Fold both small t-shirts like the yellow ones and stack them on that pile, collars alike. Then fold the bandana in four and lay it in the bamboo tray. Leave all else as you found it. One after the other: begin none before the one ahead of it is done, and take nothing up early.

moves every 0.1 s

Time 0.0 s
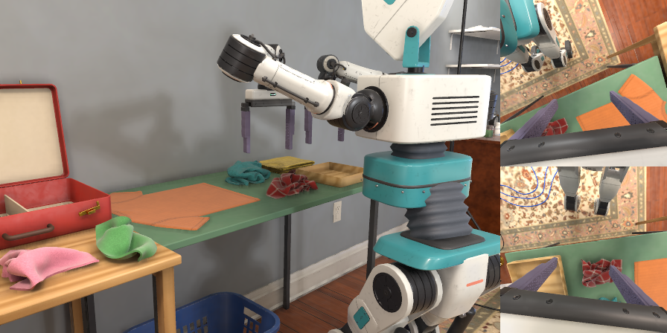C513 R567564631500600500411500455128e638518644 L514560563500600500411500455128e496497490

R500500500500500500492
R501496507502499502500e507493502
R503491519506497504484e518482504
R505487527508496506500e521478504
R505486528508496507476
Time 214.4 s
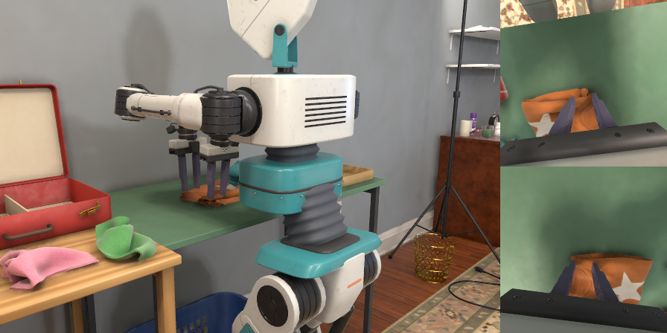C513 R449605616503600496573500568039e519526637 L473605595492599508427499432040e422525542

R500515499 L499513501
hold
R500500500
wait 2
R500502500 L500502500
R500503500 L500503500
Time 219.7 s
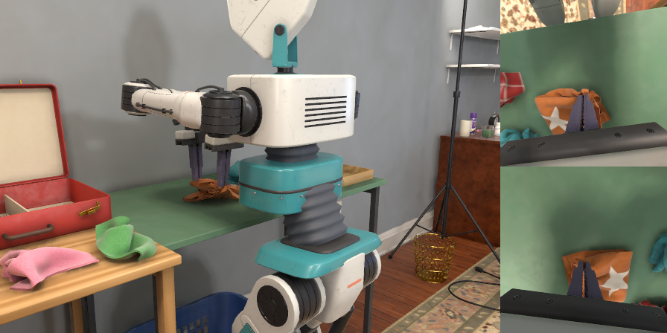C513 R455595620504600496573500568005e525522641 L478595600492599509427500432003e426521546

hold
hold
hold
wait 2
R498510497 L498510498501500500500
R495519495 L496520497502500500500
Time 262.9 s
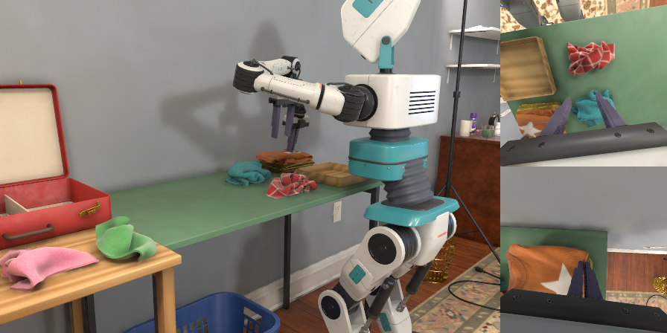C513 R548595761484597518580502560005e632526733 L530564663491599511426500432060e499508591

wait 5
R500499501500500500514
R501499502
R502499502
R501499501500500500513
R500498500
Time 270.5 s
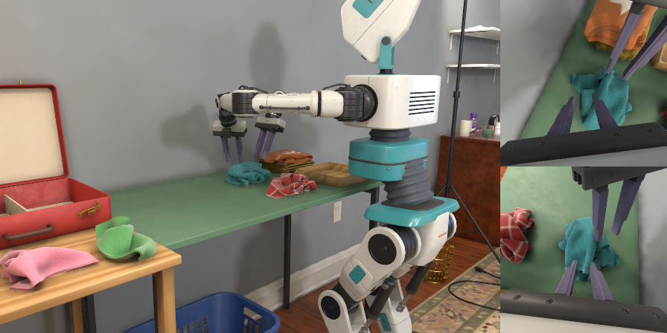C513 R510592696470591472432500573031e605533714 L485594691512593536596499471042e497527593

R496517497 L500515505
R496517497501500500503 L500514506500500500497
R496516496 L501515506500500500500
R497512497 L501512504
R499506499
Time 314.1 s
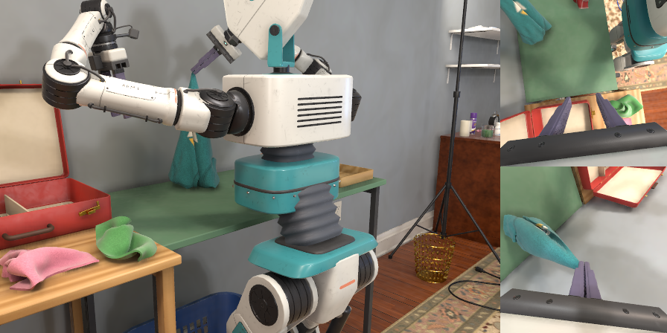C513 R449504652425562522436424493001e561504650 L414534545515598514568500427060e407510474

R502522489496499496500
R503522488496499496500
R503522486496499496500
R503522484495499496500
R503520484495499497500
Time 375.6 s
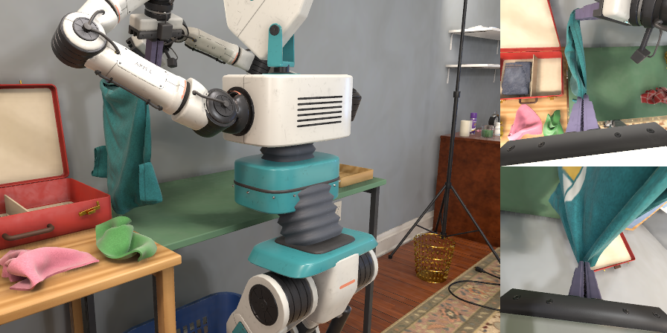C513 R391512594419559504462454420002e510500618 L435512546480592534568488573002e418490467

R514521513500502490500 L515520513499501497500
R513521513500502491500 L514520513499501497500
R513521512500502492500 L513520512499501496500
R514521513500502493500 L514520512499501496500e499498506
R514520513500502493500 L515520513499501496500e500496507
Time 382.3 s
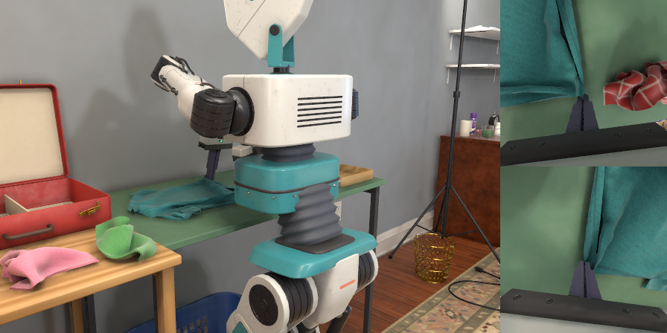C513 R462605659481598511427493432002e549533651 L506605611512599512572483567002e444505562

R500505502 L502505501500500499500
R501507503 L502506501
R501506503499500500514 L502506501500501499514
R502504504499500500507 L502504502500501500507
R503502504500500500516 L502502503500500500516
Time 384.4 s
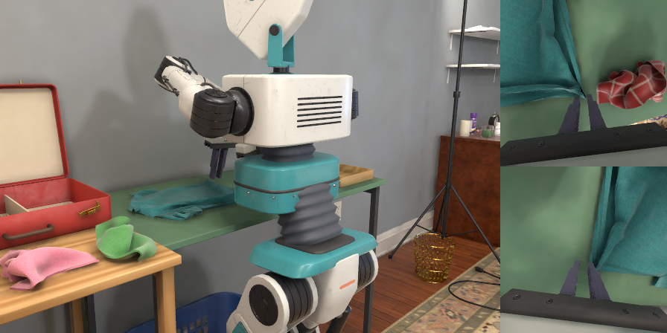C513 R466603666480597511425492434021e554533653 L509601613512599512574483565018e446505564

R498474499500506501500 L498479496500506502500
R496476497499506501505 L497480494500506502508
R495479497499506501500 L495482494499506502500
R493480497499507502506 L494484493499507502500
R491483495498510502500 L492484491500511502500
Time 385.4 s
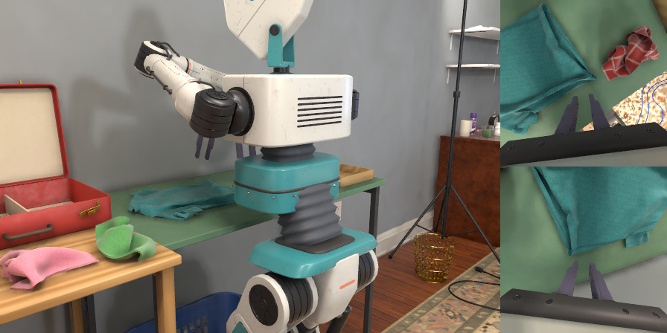C513 R453583657475596512406479472027e546525651 L498583600508599508596490526026e435496553

R473488481496516505500 L476489474499516502500
R473490480496515505500 L476490474499516503500
R474494481496515505500 L476493476500517503500e482495477
R475496483496516505500 L477496477499517503500
R477498484495515505500 L477498478499516502500
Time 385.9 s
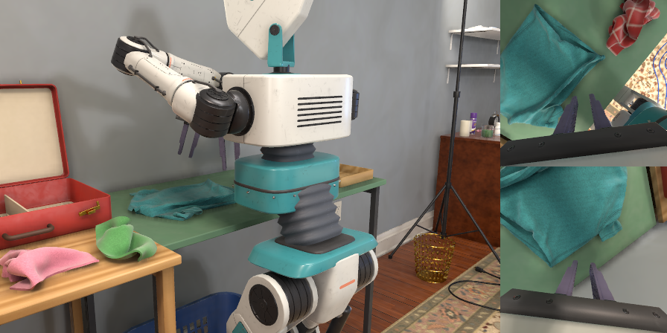C513 R439579646470595512405470503030e534523646 L484579586505600505600495495029e424494540

R479499484495514505500 L478500480499515502500
R479500486495514504500 L479501481499515502500
R479501486495514504500 L479501480499515502500
R479501485495514505500 L479501480499515501500
R479501485495514505500 L479501481499515502500
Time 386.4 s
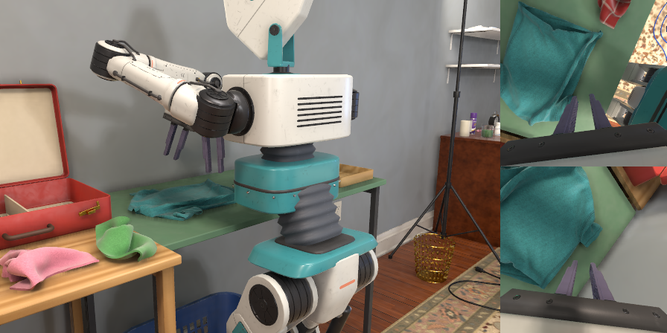C513 R428579639466593512411464528030e525524640 L474579576504600503595497469029e414497527

R479501486495514504500 L480501481499515502500
R480502487496514504500 L480502481498515502500
R480502487496514505500 L479502481499515502500
R480503487495513505500 L479503480499515502500
R480504487495513505500 L480504480499515502500e492505474
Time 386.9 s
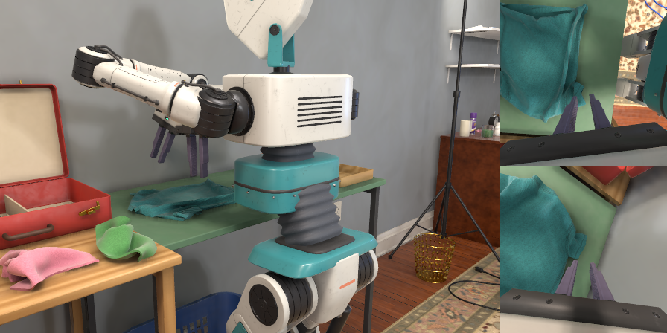C513 R416580631462591512427462556030e517526634 L461580565501600501581500441029e408501513

R481504487496513504500 L481504482499514501500e495505476
R489503492498508503500 L488502490499508501500
L496501497
R500500501
R500500500500500500500
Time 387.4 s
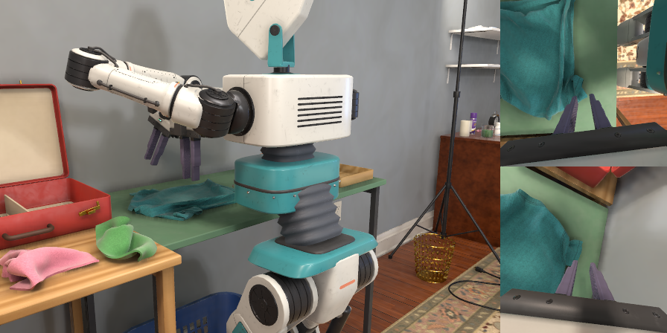C513 R412581628460590514434461564030e513527630 L457581561500600500574500433029e406503507

L500500499500500500500
R500501498499500500496 L500501500500501500500
R499505490 L501506502501504501500
R497511481498499500492 L502512503503508501500
R496514476498499500500 L503515504503510501500
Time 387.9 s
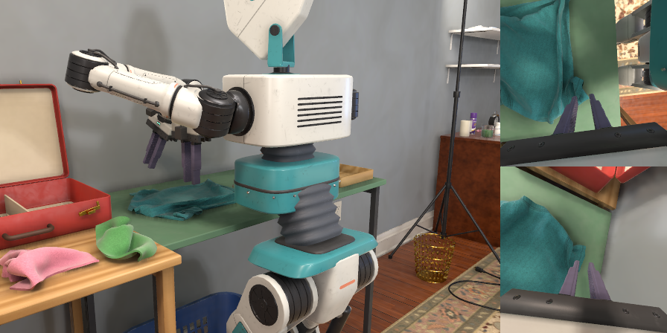C513 R411584622460591511434462565022e512528629 L458585562499600503568503427029e406504508

R497514478498500500497 L503514504503510501500
R497514478497500500500 L503514504503510501500
R497514478497499500496 L502514503504509502500
R497514479497499500500 L501514503504509502500
R498515480498499500497 L502513504503510501500
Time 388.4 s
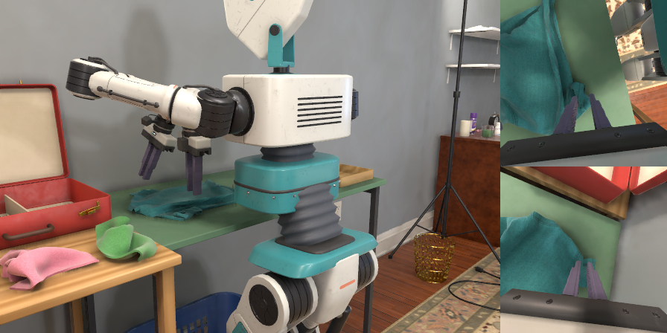C513 R410592610460591507433466566012e510532625 L459592564497600509554509416029e405508510

R498514481498500500500 L501513504503509501500
R498514481498500499500 L500513503503508502500
R498514482498499499500 L500513503503507502500
R498514483497499499496 L500513503502507502500
R498514484 L500512503503507502500
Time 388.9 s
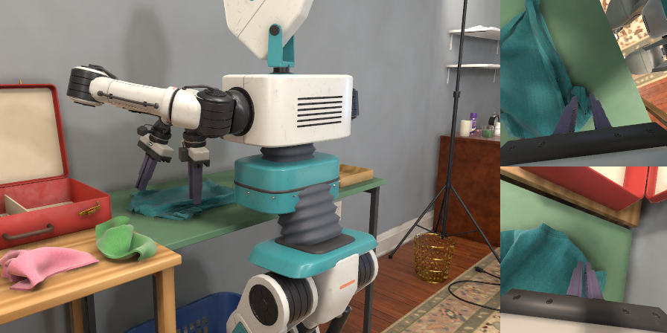C513 R408600600461592502432470567006e507536621 L459600566495599514540515410029e405513512

R498513484498500499500 L500511503503507502500e499503501
R499507491 L500507501
R500502497 L500502501
L500500501500501500500
L500500500
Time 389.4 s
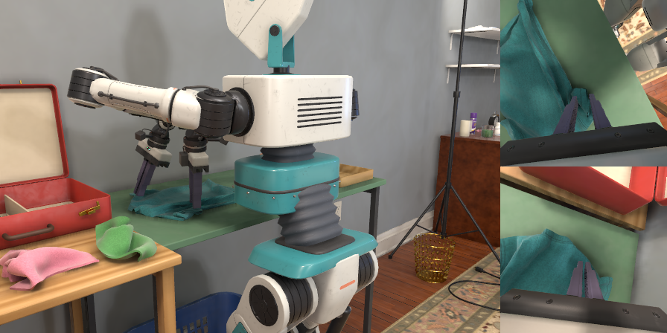C513 R408603597462592501432471567006e506538619 L459602566495598517535517408029e405514513

hold
R500501500 L500501500
R500504500 L500504500
R500508501 L500508499
R500509500 L500510499500499500500
R500509500 L500510499
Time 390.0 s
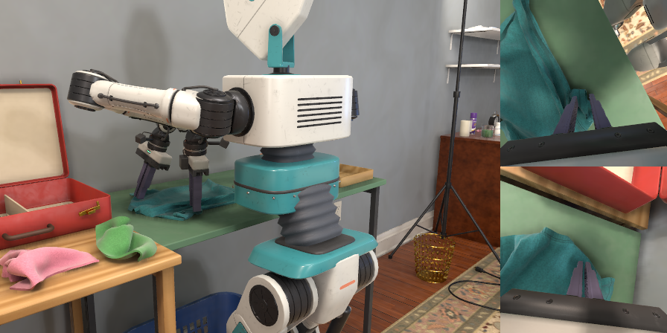C513 R408605597462592501432471567006e506540619 L459604566495598517535517408029e404516513

R499509500500499500500 L501510498
R499509500 L500509499
R500506500 L500506499
L500502500
hold
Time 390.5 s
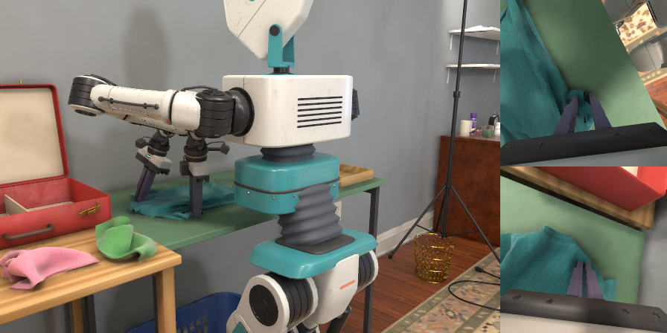C513 R408609597462592501431471566006e506541618 L459609565495598517535517408029e404518514

hold
hold
R500501500
R500502500
hold
R499502500
hold
hold
R500503500
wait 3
L499500501500500500496
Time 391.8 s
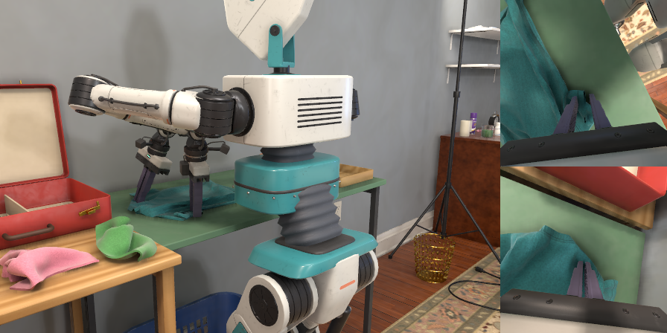C513 R408609597462592501431471566006e505542618 L459609566495598517535517408029e404518514

L499500501500500500491
hold
L500500501500500500486
L500500502
L499500502500500500494
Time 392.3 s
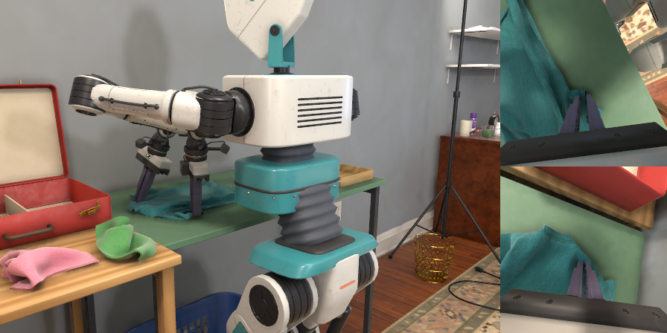C513 R408609597462592501431471567006e505542618 L459609566495598517535518408008e404518515

hold
L499500501500500499497
hold
L500500501500500500500
L500501502
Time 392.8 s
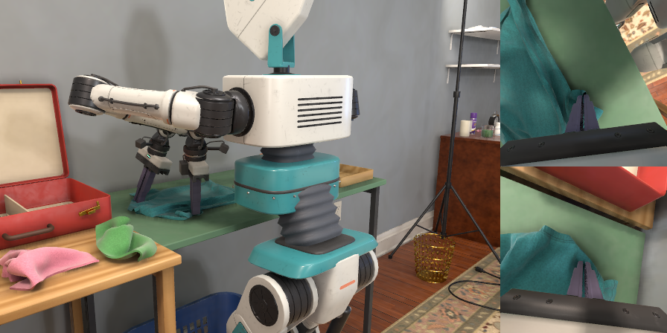C513 R408609597462592501431471566006e505542618 L459609567495598517536517408003e404518514

hold
hold
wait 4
L501492498496498499500
L502484496492496497500
L504484495491496497500
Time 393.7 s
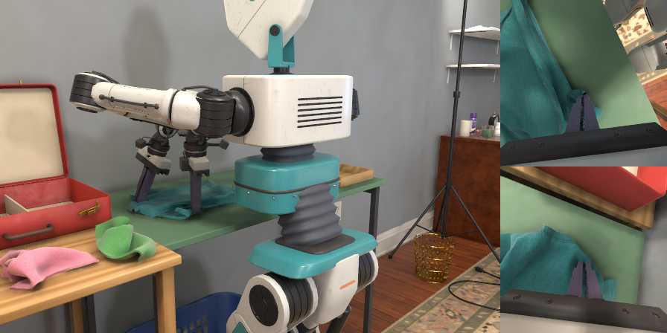C513 R408609597462592501431471567006e505541618 L460605566497599511539511408003e405516515

L505489493492496497500
L506495491492494496500
L507498490492493495500e502498504
L509500488492492495500
L511501485492492494500
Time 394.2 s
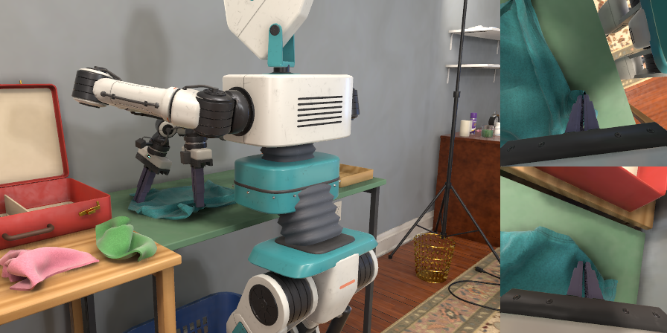C513 R408609597462592501431471567006e505541618 L463602561504600496549494413003e406514517

L513501483492493494500
L513500483493493495500
L508500489496496497500
hold
hold
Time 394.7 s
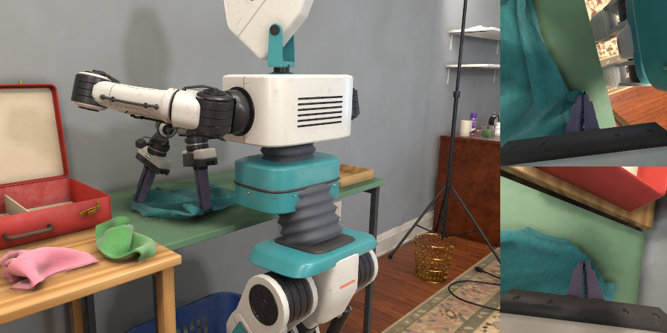C513 R408609597462592501431471567006e505541618 L468602554512598487556483419003e405516516

L500500500
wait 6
L500505500
L500510500
L500512500
L500511500500499500519
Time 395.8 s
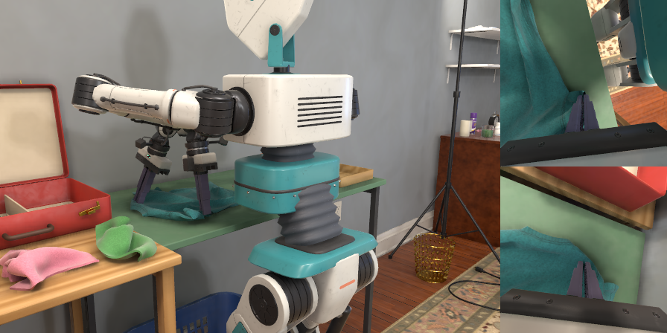C513 R408609597462592501431471567006e505541618 L468606554512598487556483419003e405518517

L501507500
L501503499
hold
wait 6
L500500500
L500495500
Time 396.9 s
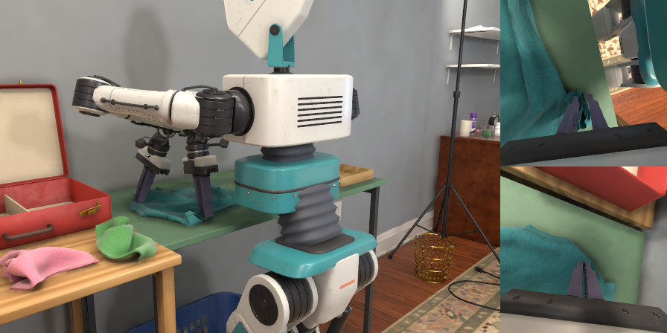C513 R408609597462592501431471567006e505541618 L469607554512598487557483419022e405519518

L499486499500499500500
L499480499500498500504e501485494
L499480499
L496483498499498500506
L491486496499496501500
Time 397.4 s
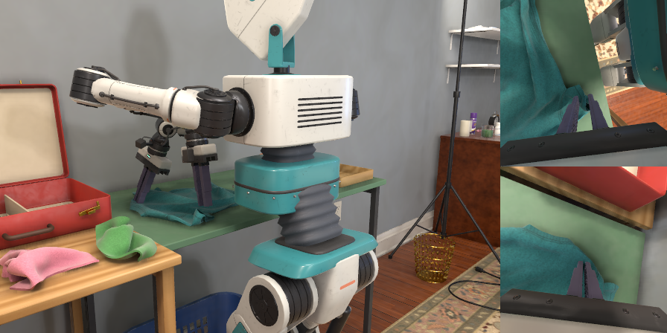C513 R408609597462592501431471567006e505542618 L468598553512598487559483421022e405513514

L485488494499495501508
L480490492499496500500
L482493493499497500500
hold
hold
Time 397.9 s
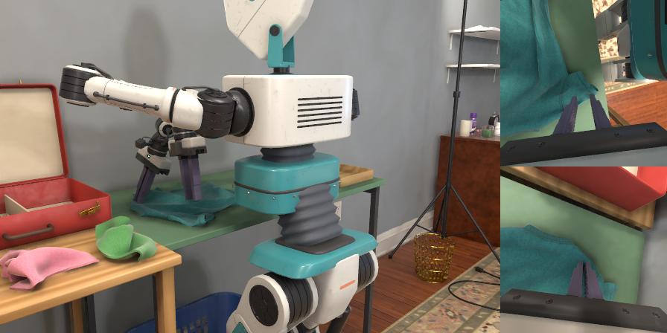C513 R408609597462592501431471566006e505542618 L461594550512598487564482425030e404512504

hold
L499500500
R501495500500500500505
R503486501501501500500
R504479502501501500509
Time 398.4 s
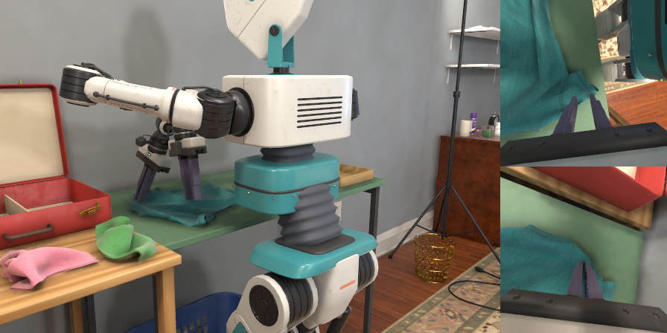C513 R408606597462592502432470567006e506540619 L460594550512598487564482425030e404512504

R507477502501500499500
R511478503500500498504
R513478505500501497500
R517479507500501497503
R522479508500501496500
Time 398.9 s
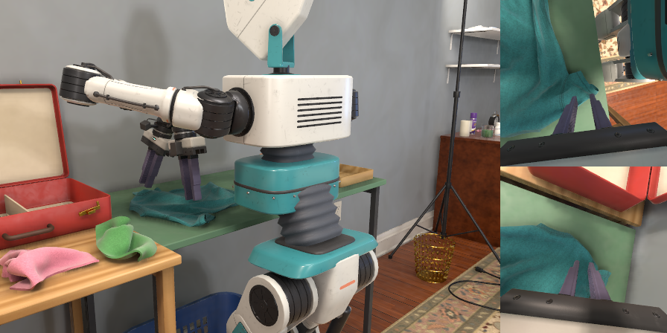C513 R415594600465594503431472567022e509533624 L460594550512598487564482425030e404512504

R525480510500501496504
R527482511500501496500
R528486511500502496504
R528488510500501496500
R528492509499501495500
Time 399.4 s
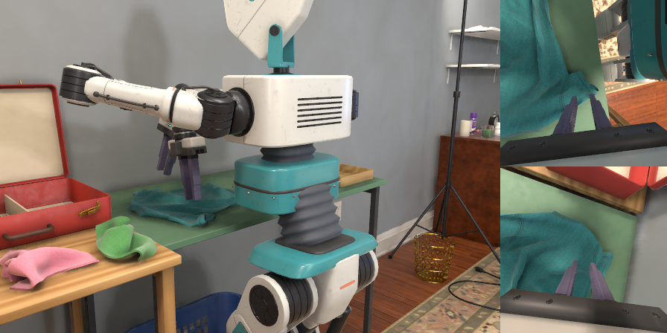C513 R430585605471596504431477569030e517528634 L460594550512598487564482425030e404512504

R527495508499501495500
R526497507499501496500
R527497507500501496500
R528498507500501496500
R528498506499501496500
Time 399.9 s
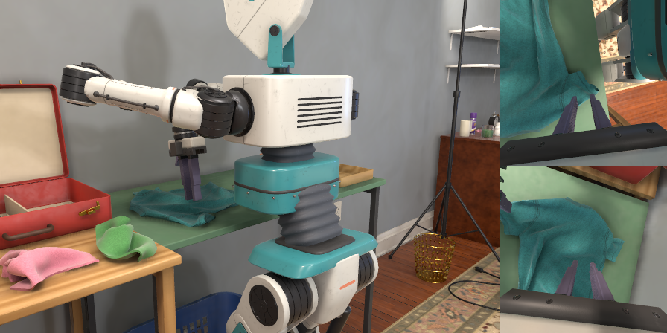C513 R445583609478597503431482570030e526527641 L460594550512598487564482425030e404512504

R528498506499502496500
R528498506499502496500
R528499505499501496500
R529499505499501496500
R530500504499501496500
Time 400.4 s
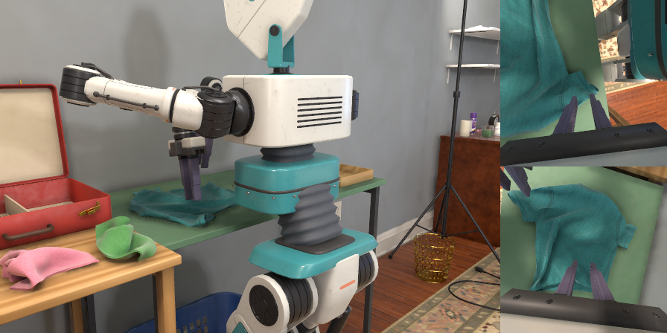C513 R460582612484599502432488572030e536526647 L460594550512598487564482425030e404512504

R530500504500501496500
R523500503500501496500
R511500502
hold
hold
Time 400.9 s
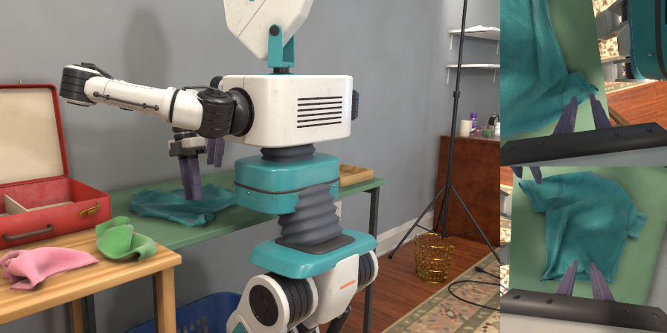C513 R470582614489599502433491573030e542526649 L460594550512598487564482425030e404512504

B499500500
B490500503
B477500508
B468500510
B470500509
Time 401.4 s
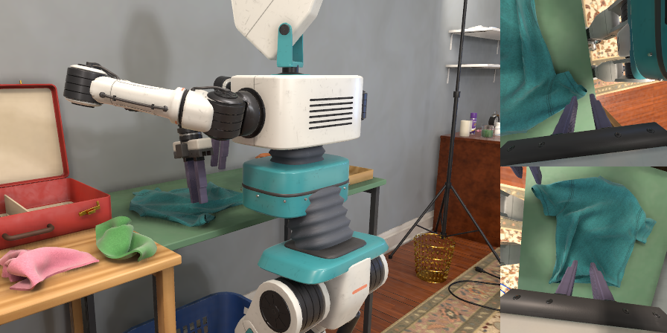C513 R475582604489599502431491572030e545526643 L467593541512598487566482427030e410512495

B483500505
hold
hold
hold
hold
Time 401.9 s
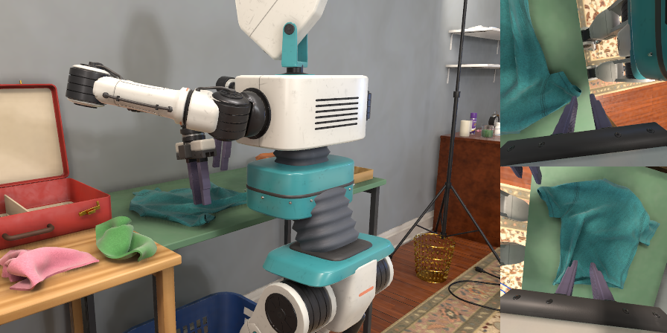C513 R476582602489599502431491571030e546526640 L468594539512598487566482427030e413512491

hold
hold
R512501504500500499500 L500500501501499501500
R524502507 L500501501502498502500
R529503508499501499500 L500501501502497502500
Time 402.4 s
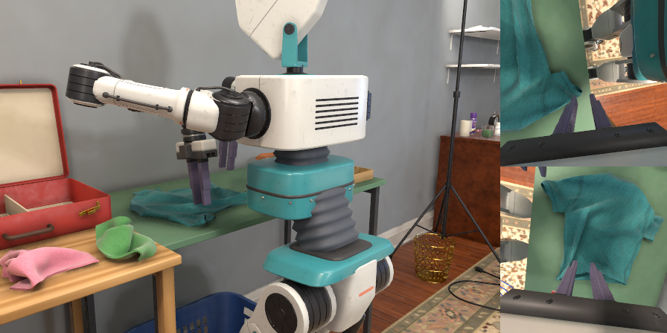C513 R482582604490599502431492572030e551527642 L468594539511599489568485428030e413512491

R527505507499501498500 L499502502501497502500
R524506506 L499502502501497502500
R523506506500501498500 L499502502502498502500
R522507505499501497500 L499503502502498503500
R520508504 L499503502502497503500
